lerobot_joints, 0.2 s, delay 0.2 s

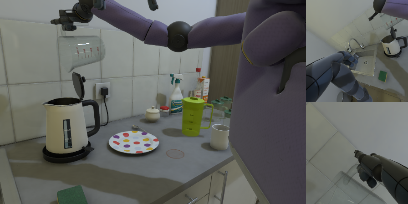R joints 73 10 -17 43 -30 -67 47, 739 -402 451, 34 -38 -86, 63 -58 51, 0, tips 58 82 67, 26 20 53, 7 20 53. L joints 110 7 -83 95 73 -96 86, 444 -41 507, 0 0 -100, -100 0 0, 83, tips 17 11 104, 26 -92 107, 7 -92 107. Torso joints 585. Camera 357 374 429, 6 -96 -26, -100 -8 5
{"right_j1.pos": 73.3, "right_j2.pos": 9.8, "right_j3.pos": -16.9, "right_j4.pos": 43.2, "right_j5.pos": -29.6, "right_j6.pos": -66.7, "right_j7.pos": 46.9, "right_grip.pos": 0, "right_thumb_x.pos": 57.9, "right_thumb_y.pos": 81.7, "right_thumb_z.pos": 67.3, "right_index_x.pos": 26.3, "right_index_y.pos": 20.2, "right_index_z.pos": 52.8, "right_middle_x.pos": 7.2, "right_middle_y.pos": 20.2, "right_middle_z.pos": 52.8, "left_j1.pos": 110.1, "left_j2.pos": 6.5, "left_j3.pos": -82.9, "left_j4.pos": 94.5, "left_j5.pos": 73.1, "left_j6.pos": -96.3, "left_j7.pos": 86.1, "left_grip.pos": 100, "left_thumb_x.pos": 16.8, "left_thumb_y.pos": 10.8, "left_thumb_z.pos": 104.2, "left_index_x.pos": 26.3, "left_index_y.pos": -91.8, "left_index_z.pos": 106.6, "left_middle_x.pos": 7.2, "left_middle_y.pos": -91.8, "left_middle_z.pos": 106.6, "t1.pos": 585.4}

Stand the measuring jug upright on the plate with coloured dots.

{"right_j1.pos": 73.4, "right_j2.pos": 9.8, "right_j3.pos": -16.9, "right_j4.pos": 43.2, "right_j5.pos": -29.5, "right_j6.pos": -66.8, "right_j7.pos": 46.7, "right_grip.pos": 0, "right_thumb_x.pos": 58.3, "right_thumb_y.pos": 81.3, "right_thumb_z.pos": 67.7, "right_index_x.pos": 26.3, "right_index_y.pos": 24.0, "right_index_z.pos": 49.9, "right_middle_x.pos": 7.2, "right_middle_y.pos": 22.7, "right_middle_z.pos": 45.2, "left_j1.pos": 110.1, "left_j2.pos": 6.6, "left_j3.pos": -82.9, "left_j4.pos": 94.6, "left_j5.pos": 73.1, "left_j6.pos": -96.3, "left_j7.pos": 86.1, "left_grip.pos": 100, "left_thumb_x.pos": 16.8, "left_thumb_y.pos": 10.8, "left_thumb_z.pos": 104.2, "left_index_x.pos": 26.3, "left_index_y.pos": -91.8, "left_index_z.pos": 106.6, "left_middle_x.pos": 7.2, "left_middle_y.pos": -91.8, "left_middle_z.pos": 106.6, "t1.pos": 585.4}
